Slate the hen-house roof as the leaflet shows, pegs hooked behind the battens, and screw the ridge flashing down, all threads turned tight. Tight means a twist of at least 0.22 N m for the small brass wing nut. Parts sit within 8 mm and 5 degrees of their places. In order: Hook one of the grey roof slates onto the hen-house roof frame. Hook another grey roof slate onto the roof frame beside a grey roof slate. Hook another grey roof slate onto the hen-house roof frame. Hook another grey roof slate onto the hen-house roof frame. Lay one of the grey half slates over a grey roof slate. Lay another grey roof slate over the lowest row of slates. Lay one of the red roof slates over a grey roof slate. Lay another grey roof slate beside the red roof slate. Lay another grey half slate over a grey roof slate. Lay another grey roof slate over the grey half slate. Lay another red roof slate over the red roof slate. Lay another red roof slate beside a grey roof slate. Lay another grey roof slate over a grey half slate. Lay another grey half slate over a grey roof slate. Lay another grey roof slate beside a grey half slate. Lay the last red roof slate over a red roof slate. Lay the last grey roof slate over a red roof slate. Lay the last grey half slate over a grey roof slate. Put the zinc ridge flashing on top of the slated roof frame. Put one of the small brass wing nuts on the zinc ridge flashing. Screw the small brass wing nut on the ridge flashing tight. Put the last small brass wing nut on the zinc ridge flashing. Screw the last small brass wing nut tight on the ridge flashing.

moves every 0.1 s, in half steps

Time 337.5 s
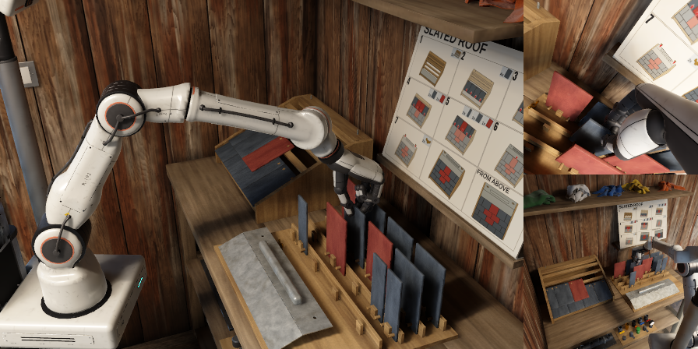C528 R554692560500600500594500533000t522555676i533576678m509576678r486557588l470556579e424608532

R494408499501502492500r500501496l500501497
R485412506503500483500i497488495r500501496l500501497
R470428517506500475500
R452440532509500470500r499501497l500501497
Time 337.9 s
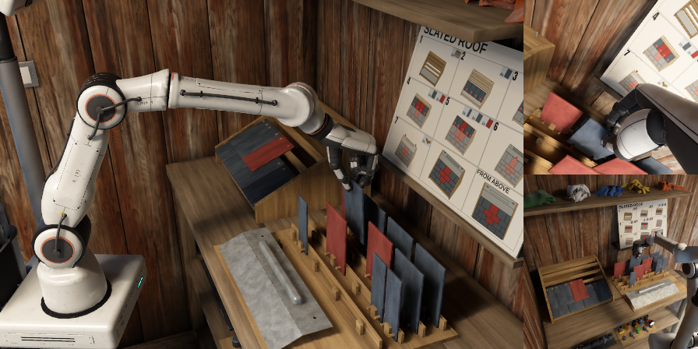C528 R552674562513599503594487532000t522554676i534576678m508576678r487557583l470557575e412602531

R440446544509500468500
R434450553509498468500r499502498l500501498
R430454556511498470500
R428460558511498470500
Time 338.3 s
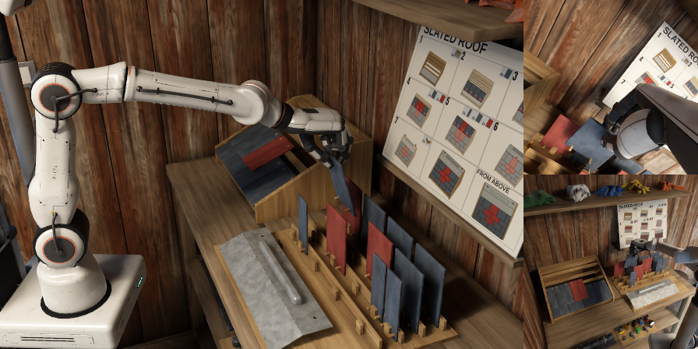C528 R539663574537592510587462530000t522555676i534576678m508576678r486559581l469559573e390596529

R431462560511496470500t502526490r500502499l500501499
R433466561513496469500
R437474565513496469500
R440482570514496471500
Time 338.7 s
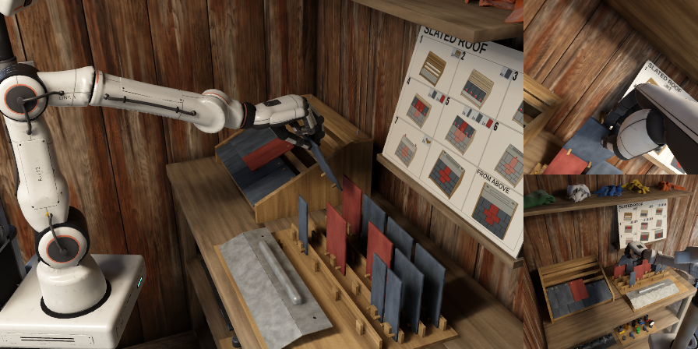C528 R526656588558579518575439528000t521555676i534576678m508576678r486561580l469560572e374595525

R443492576514494473500
R447502575514494473500
R451512575512494476500
R455520574511496478500
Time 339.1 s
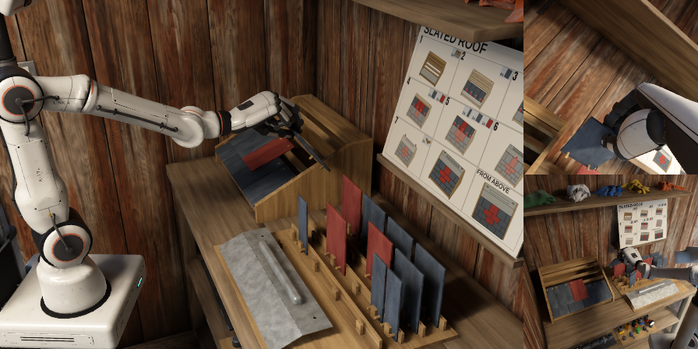C528 R515656605572564527560423523000t521555676i534576678m508576679r486561580l469560572e373595524

R457528574509496480500
R458532578509496480500
R460532579509498478500
R460532581509498478500t502525490i496487494m500484491
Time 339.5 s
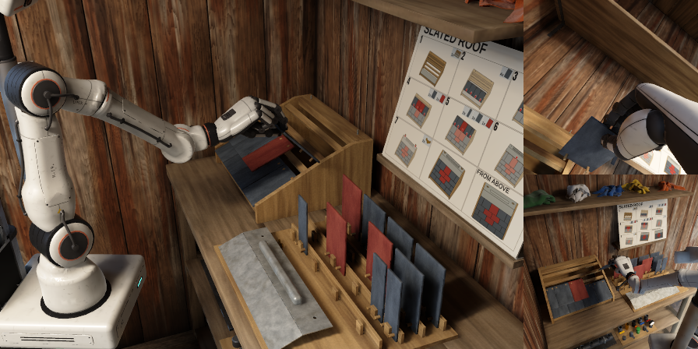C528 R506661621581550531546413519000t521555676i534576678m508576679r486561580l469560572e383595532

R459532586509498480500
R457532588509498478500
R457532588508500476500
R462534579510502476500
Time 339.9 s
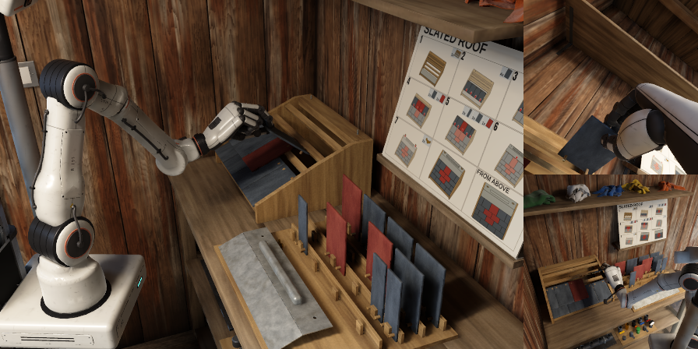C528 R497667640588534534532406513000t522555676i533577678m510576679r486561580l469560572e394600551

R473536561512504476500
R489542542509504478500
R508548523504504487500
R515538508
